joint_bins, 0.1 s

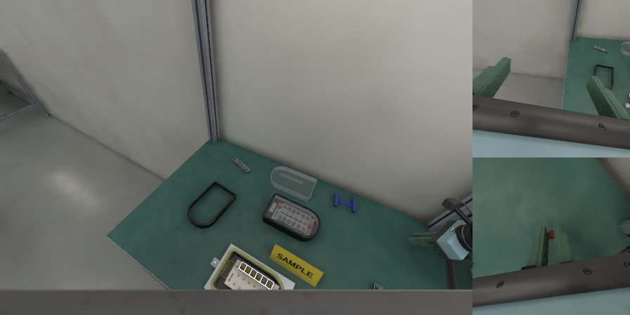R joints 53 89 -83 97 -80 28 -34, 353 -532 54, 36 20 -91, 50 -86 1, 11. L joints 9 73 45 121 -88 79 -12, 402 447 497, 79 -29 -55, -48 -84 -24, 110. Torso joints 503. Base. Head 0 46. Camera 113 0 650, 70 0 -72, 0 -100 0

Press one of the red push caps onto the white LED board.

128 129 131 144 106 132 151 0 128 128 128 128 128 128 128 255 128 128 128 128 128 128
